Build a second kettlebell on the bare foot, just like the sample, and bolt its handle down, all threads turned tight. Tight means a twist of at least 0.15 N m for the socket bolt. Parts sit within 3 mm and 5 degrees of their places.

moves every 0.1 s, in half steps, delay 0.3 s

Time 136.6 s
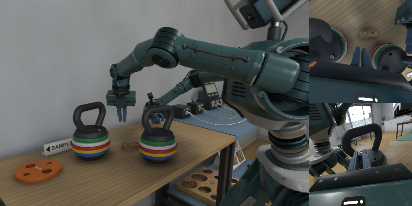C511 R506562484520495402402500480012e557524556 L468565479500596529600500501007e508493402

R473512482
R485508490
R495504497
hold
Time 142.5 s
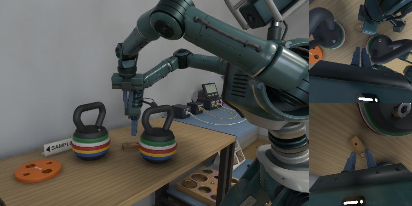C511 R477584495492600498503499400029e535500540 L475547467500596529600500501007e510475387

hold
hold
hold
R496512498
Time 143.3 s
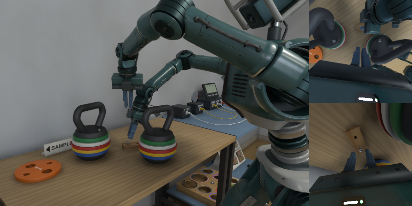C511 R473589495472596494520500402029e538501544 L475547467500596529600500501007e510475387

R494518499
R497512501
hold
hold
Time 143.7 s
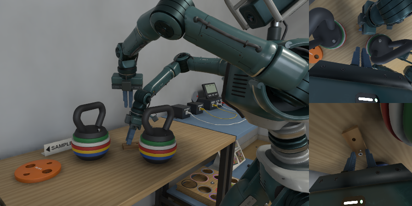C511 R471594495472596494520500402029e536504542 L475547467500596529600500501007e510475387

R500500500500500500471
hold
hold
hold
hold
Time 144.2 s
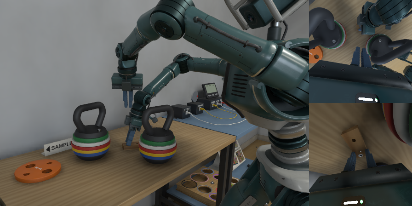C511 R471595495472596494520500402024e535505542 L475547467500596529600500501007e510475387

hold
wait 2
R500484500
R500468500
R498450499
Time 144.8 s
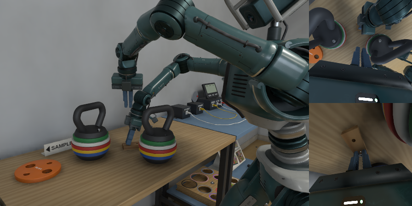C511 R471595495472596494520500402012e535505541 L475547467500596529600500501007e510475387

R500440500
R498414499e518454509
R498390499
R498374499
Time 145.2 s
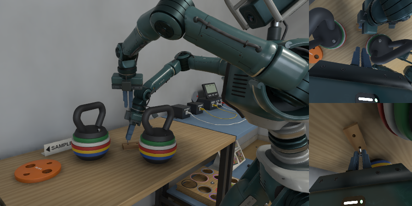C511 R471588495471596494520500402012e537502543 L475547467500596529600500501007e510475387

R500372500
R500370500
R508374497500502500500e524450501
R536390487e531450505
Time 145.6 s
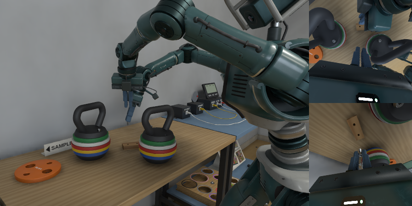C511 R471565494471596494520500402012e541493545 L475547467500596529600500501007e510475387

R569410475500506500500e541458512
R595434463500510500500e543466513
R607456453500518500500e537468507
R606476437498532499500e519460489
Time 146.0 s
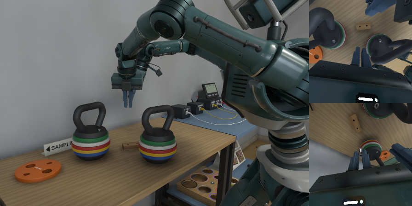C511 R476540493471596494519500402012e547482546 L475547467500596529600500501007e510475387

R600494423499546497500e493450465
R592514412499560497500e466438434
R580534413498572499500e450436409
R560564425498580499500e434452392
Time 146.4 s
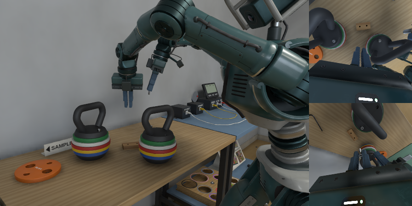C511 R498532482470595499502500400012e554475547 L475547468500596529600500501007e510475387

R537592445498582499500e426480390
R514610469498570499500e426512408
R497612487498554499500e433534432
R491592495498530499500
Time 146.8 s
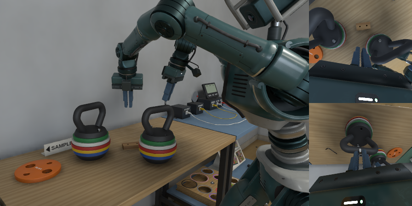C511 R513541466474595515451500413012e545463530 L475547467500596529600500501007e510475387

R492566498
R496534498
hold
hold
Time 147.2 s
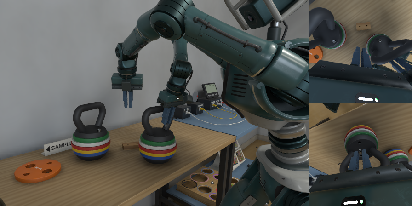C511 R512562463481596522425500433012e531467514 L475547467500596529600500501007e510475387

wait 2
R505506496500502500500
R509512491
R509516491500500500500
R503516495
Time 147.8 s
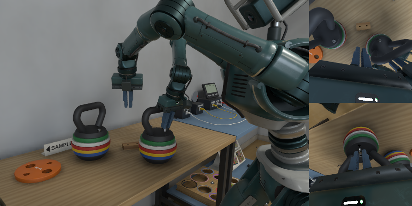C511 R512565463480596522426500433012e529470513 L475547467500596529600500501007e510475387

R500510500
hold
hold
R500508500
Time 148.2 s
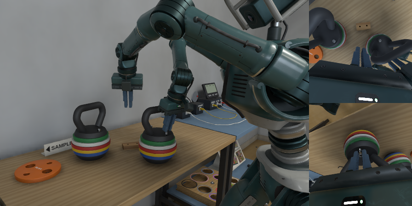C511 R513567462480596522425500433012e527471511 L475547467500596529600500501007e510475387

R500514500
R500520500
R500524500
hold
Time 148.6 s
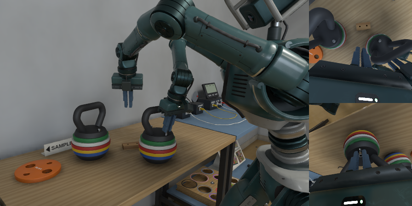C511 R513568462480595522425500434012e527472511 L475546467500596529600500501007e510475387

R502512501
hold
hold
R502504501
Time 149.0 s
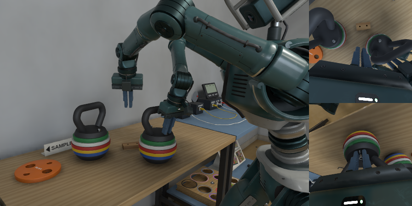C511 R513570462480595523425500434012e526473510 L475547467500596529600500501007e510475387

R500500500502500501500
R499498502505500503500
R498498504506500505500
R496498503
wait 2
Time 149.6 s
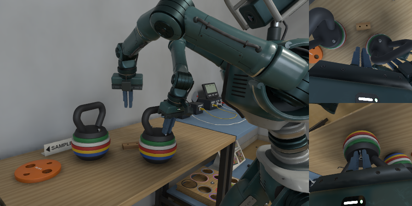C511 R513570462479595524425500434012e526472509 L475547467500596529600500501007e510475387

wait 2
R502502501
R502504501
R500506500
R500506500
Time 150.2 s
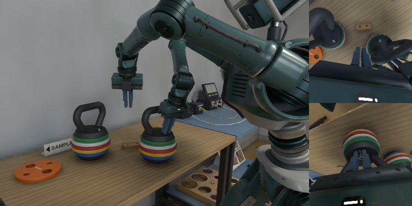C511 R512569462477594525425500434012e526472508 L475547467500596529600500501007e510475387

hold
R500502500
hold
hold
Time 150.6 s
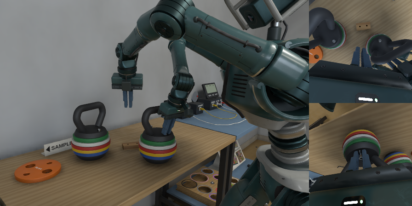C511 R512571462477594525425500434012e526473508 L475547467500596529600500501007e510475387

hold
R500504500
R500508500
R500508500
hold
R499506502500500500500
hold
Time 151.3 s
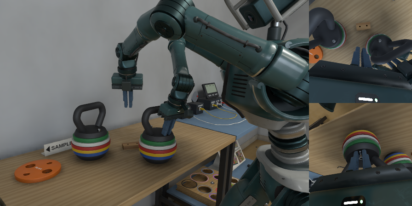C511 R512571462477594525425500434012e525473508 L475547467500596529600500501007e510475387

hold
R499504502500500500514
R499502502e503494495
Re503494495
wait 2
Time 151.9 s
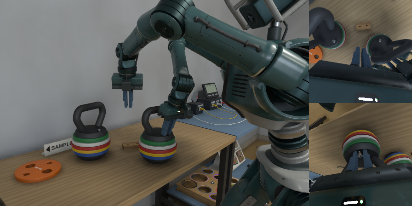C511 R512571462477594525425500434021e525473508 L475547467500596529600500501007e510475387

R502502501
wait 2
R506478496
R513450493500498500500
R515418501497490496500
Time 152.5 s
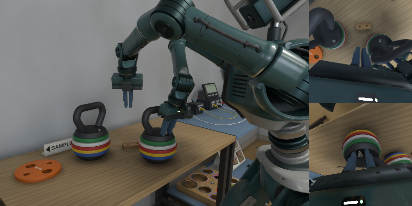C511 R512571462477594526425500434026e526472507 L475547467500596529600500501007e510475387

R519398516495480493500
R518386531491472491500
R514386543490468488500
R496418570491466487500
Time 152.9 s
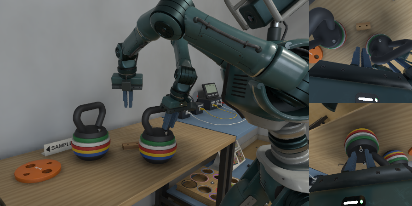C511 R515562462477594524427500431026e530467510 L475547467500596530600500501007e510475387

R474458595492462485500e577546618
R458502609492464485500e563566602
R448530611494468486500e548572578
R450552611497470487500e538572562
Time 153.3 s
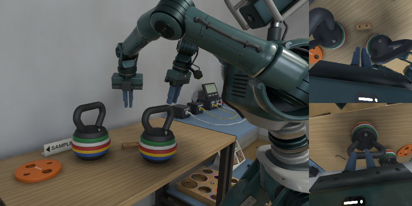C511 R517540471481597513444500417026e547465533 L475546467500596530600500501007e510475387

R457560611497470487500e534566549
R470570608497470487500e531562540
R480580605499470488500e526566533
R489586600501474489500e524564528
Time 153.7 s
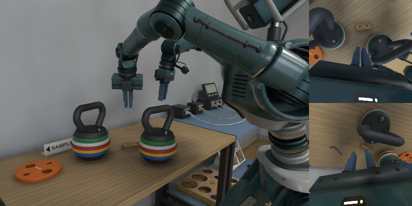C511 R507544493489599504466500406026e558479551 L475547467500596529600500501007e510475387

R495588598500480491500e523554521
R496590601501488494500e524556519
R494588600
R495588598
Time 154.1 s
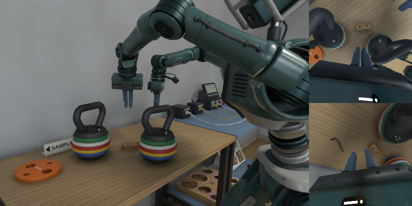C511 R503559515497600500486500401026e564492559 L475547467500596530600500501007e510475387

R495580589
R495564572
R496546552
R498522526
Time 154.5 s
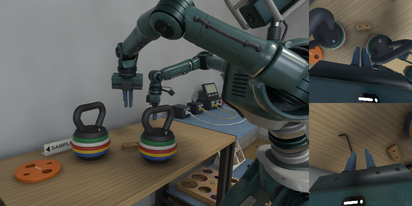C511 R501578535500600500491500400026e568502562 L475547468500596529600500501007e510475387

hold
hold
R498500499
hold
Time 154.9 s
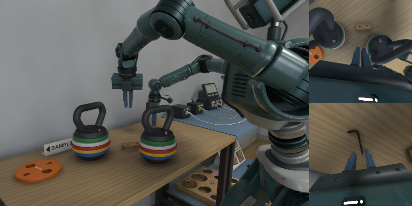C511 R500588547500600500491500400026e569505562 L475547467500596529600500501007e510475387

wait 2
R506524496500502500497
R512546495500504500497
R513554496
R508546497500502500500
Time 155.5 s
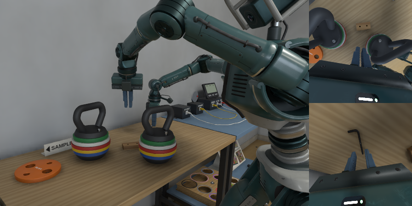C511 R500588547500600500491500400026e569505562 L475547467500596529600500501007e510475387

R504536497500502500500
R501526498
R500514500
hold
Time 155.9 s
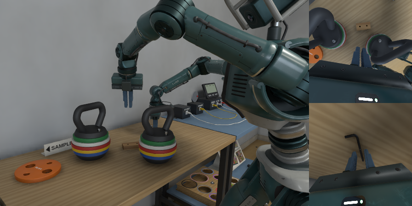C511 R502598546500600500489500401023e567508562 L475547467500596529600500501007e510475387

hold
hold
R502504501500500500477
R502502501
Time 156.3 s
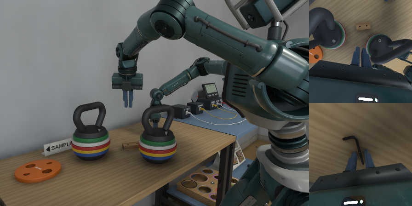C511 R502601545500600500488500401023e566509561 L475546467500596530600500501007e510475387

hold
hold
hold
hold
L503492499499526502525
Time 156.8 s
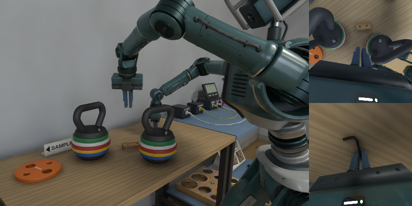C511 R502601545500600500489500401007e566509562 L475547467500596529600500501007e510475387

L506486496496556503500
L508480493495576502500
L508478493495586502500
L508476493495592504500
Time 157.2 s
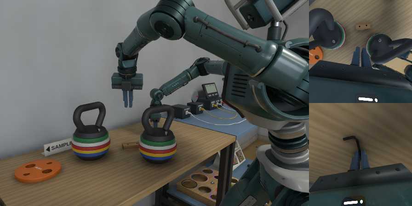C511 R502601545500600500489500401006e566509561 L475546467501596529600501494007e510476387

L511478492495594504500
L509476491495592504500
L506476492497592505500
L506476492499594506500
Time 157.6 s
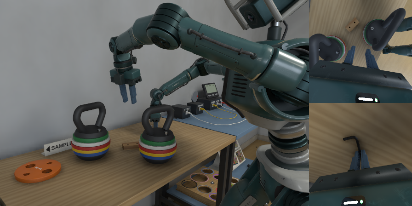C511 R502601545500600500489500401006e566509561 L477541466515597521579501439032e508482391

L505476491498594508500
L505476491498594508500
R499496502 L502476492499594506500
R500474500 L502476492502594505500
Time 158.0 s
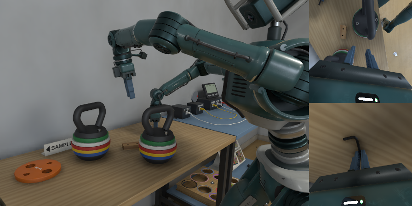C511 R502601545500600500489500401006e566509561 L479536464521598506524501403032e509484398

R497448496501502498500 L501476494504592506500
R497430483497508492500 L504474493504594506500
R496428469495518484500 L503474495504592505500
R494438450491528473500 L500476496504594505500
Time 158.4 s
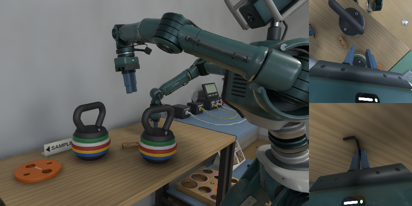C511 R502599546500600500488500401006e567509562 L479531462516598493458501409032e511483403

R492448433489536465500 L500476496505594503500e504478484
R489446411485546454500 L502474496505594503500
R486436394479554449500 L504474497506594501500
R484432386470558449500 L504476497505592498500
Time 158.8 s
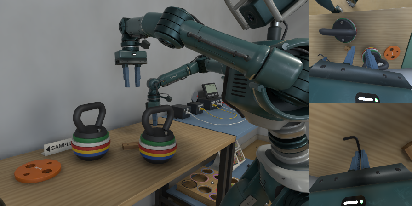C511 R502585540510599496477498403006e565505561 L480526461506599488411500455032e512480402

R480430384464558452500 L502476496505592498500
R478428381457558456500 L503474499505594498500
R474424379453560460500e479510485 L505474498505594498500
R471424380450560466500 L505476498504592497500
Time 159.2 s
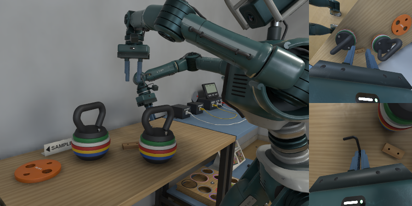C511 R499572519538588472443499418006e549503553 L480520460499600491402501521032e512476398

R466422382447560473500 L506476496503592495500
R465422383441560479500 L506474496503594495500
R462422389441560483500 L506476496502592496500
R467430402446554491500e532526521 L505480498502578496500
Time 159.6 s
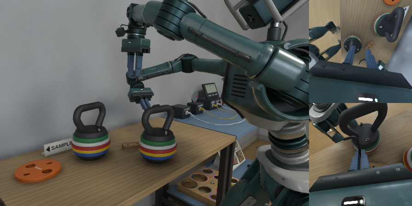C511 R494556494540561431414499449006e544506549 L481515460496600497436500577032e511476394

R468436417453548496500e524524514 L504484497500562496500
R474440437462540499500e522516514 L501490498499536497500
R482442452471530499500 L502498501500514500500e504498502
R489444472482518500500
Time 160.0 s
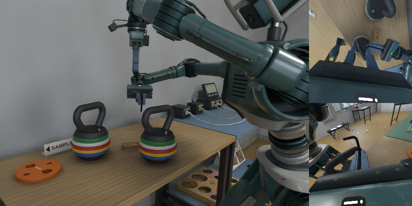C511 R487541471512523403401499487006e548512553 L483510459499600500495500600032e511476392

R494450486491510500500 L500498500
R498472495
hold
R500500500
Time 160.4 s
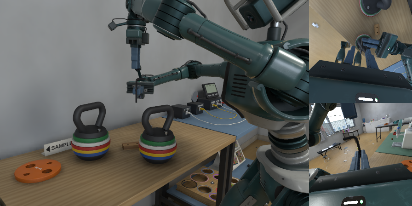C511 R483528460491501400400500509006e551513554 L483509459500600500511500599032e511475393

hold
hold
L503514504501500498490
L504530506
L503538504
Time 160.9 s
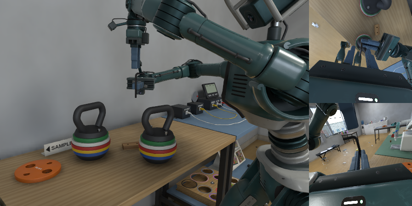C511 R483524460489500401401500511006e552513555 L483509459500600500511500599032e511475393

L501536503
L502534501
L502530501
L500518500
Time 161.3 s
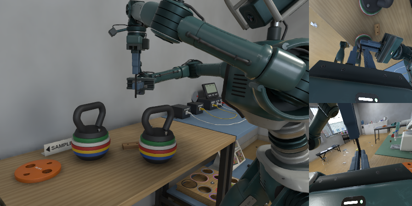C511 R483525460489500401401500511006e552513555 L483515460500600501511499599022e510478392

hold
hold
L500500500500500500478
hold
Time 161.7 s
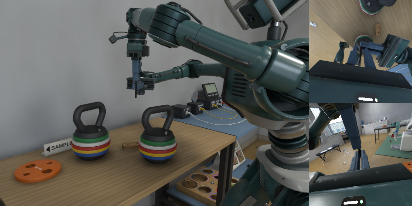C511 R483525460489500401401500511006e552513555 L483520460501600500511499599022e508481391

hold
hold
hold
hold
hold
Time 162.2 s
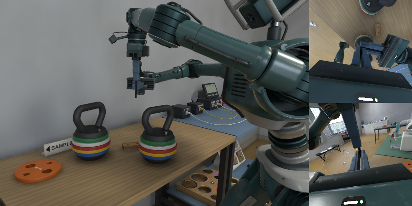C511 R483525460489500401401500511006e552513555 L483520460501600500511499599006e508481391

hold
R500500500500500500528
hold
hold
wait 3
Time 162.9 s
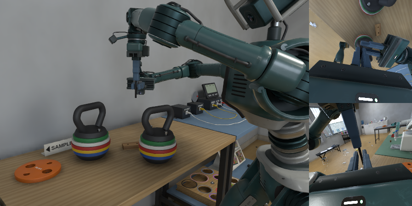C511 R483525460489500401401500511018e552513555 L483520460501600500511499599006e508481391

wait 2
R502500526 L498498486500494500500
R505500552 L496496473500486500500
R507504580500502500500 L496500478500476500500
R510508595500506500500 L499506493501466498500
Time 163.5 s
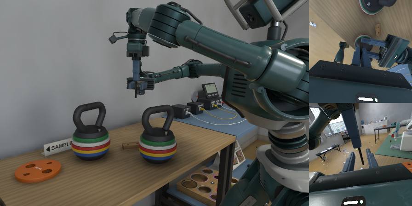C511 R483525460489500401401500511034e552513555 L483520460501600500511499599006e508481391

R508516612500512500500 L501510503501460498500
R508522621500516500500 L501510507500454500500
R507524623500516500500 L500514509498440499500
R507524623500518500500 L500518513501424498500
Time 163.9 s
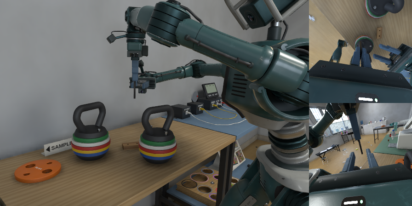C511 R484525474487500401401500513034e560513559 L483520456501600501495499600006e507480387

R506524620500518500500e546494512 L501520516501414498500
R508524612500516500500 L501522516500412500500
R507516589500512500500 L500520518500412500500
R504514563500510500500 L501522516500410500500e507492513
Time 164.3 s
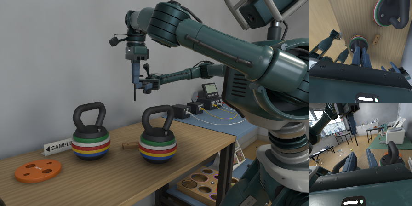C511 R485530500475500403403500525034e572514563 L483523458501600501454499589006e508480388

R500508531 L499520515502410501500
R499502511 L499520515502408501500
L501520516501408498500
L499522515501410498500
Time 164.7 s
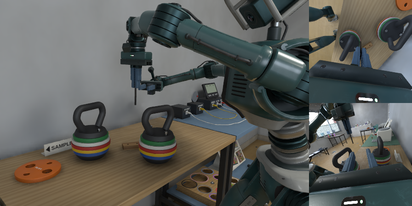C511 R487534519465500406406500535034e578513564 L483528462500600501410499543006e509480391

L499522515500410500500
L501522516500410500500
L501520516500408500500
L501520516500408500500
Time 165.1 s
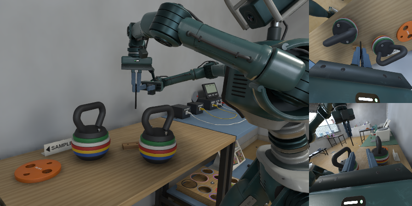C511 R486534521465500406406500535034e578513564 L483532465499600501402499479006e509480394

L501522516500410500500
L501522516500410500500
L499522515500410500500e511498526
L502522514498410499500
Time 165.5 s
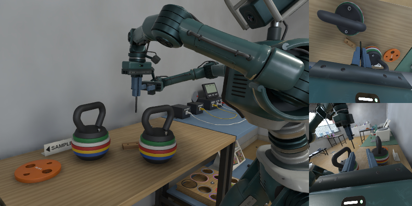C511 R486534521465500406406500535034e578513564 L483536468498600500435499424006e511480398

L502520514498410499500
L501522516501410498500
L501522516500410500500
L501522516500410500500
